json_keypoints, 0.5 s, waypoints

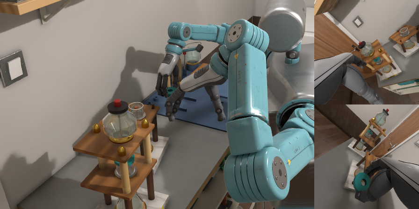R 479 -192 219, -1 0 -100, 47 89 0, 50, tips 15 11 124, 24 77 125, 6 76 125. L 341 269 401, 0 0 -100, -100 0 0, 96, tips 15 12 123, 21 -106 124, 4 -106 125. Base. Camera 280 1045 878, 17 -85 -50, -98 -17 -6
{"right": {"points": [480.7, -192.3, 338.8, 463.1, -223.2, 219.0, 495.7, -161.2, 218.6], "thumb": [15.4, 11.3, 124.3], "index": [23.8, 76.9, 125.1], "middle": [6.4, 75.8, 124.9]}, "left": {"points": [341.3, 268.8, 521.0, 283.0, 268.6, 401.2, 399.0, 268.8, 400.9], "thumb": [15.2, 12.0, 123.1], "index": [21.2, -105.7, 124.2], "middle": [4.1, -106.2, 125.3]}, "base": [0.0, 0.0, 0.000]}

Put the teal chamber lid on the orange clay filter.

{"right": {"points": [556.5, -103.8, 386.7, 544.2, -128.3, 266.6, 568.1, -78.5, 266.7], "thumb": [16.3, 25.3, 122.7], "index": [23.0, 69.6, 124.1], "middle": [6.4, 68.6, 123.2]}, "left": {"points": [341.1, 269.4, 521.1, 282.9, 269.0, 401.2, 398.9, 269.2, 401.0]}, "base": [-0.3, -0.3, 0.000]}
